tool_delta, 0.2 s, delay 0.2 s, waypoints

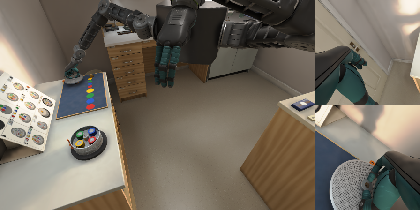R -674 638 1051, -2 100 0, -95 -2 -31, 11, tips 17 29 107, 18 63 109, 6 45 62, -10 43 56. L 22 207 371, 0 100 0, 40 0 92, 96, tips 15 12 123, 21 -106 124, 4 -106 125, -13 -107 122. Base. Camera 1537, -3 67 75, 100 4 0

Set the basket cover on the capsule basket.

R522497480500500500489t501515493i502484491m500500501r500500500 L500500499 B500500499
